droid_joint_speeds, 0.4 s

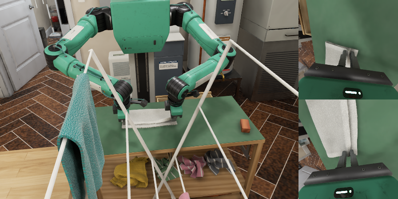R joints 79 26 -95 79 98 -91 -37, 597 -127 869, -34 -1 -94, 94 -2 -34, 13. L joints 69 21 -78 75 -94 101 142, 604 98 869, -35 0 -94, 94 -2 -35, 14. Torso joints 652. Base. Camera 1498 -81 1531, -85 7 -53, 10 99 -4

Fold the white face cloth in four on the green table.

[0.01, -0.03, 0.01, -0.07, 0.01, -0.03, -0.03, 0.70, 0.03, -0.03, 0.00, -0.07, 0.01, 0.02, -0.04, 0.70, 0.000, 0.000, 0.000, 0.000]
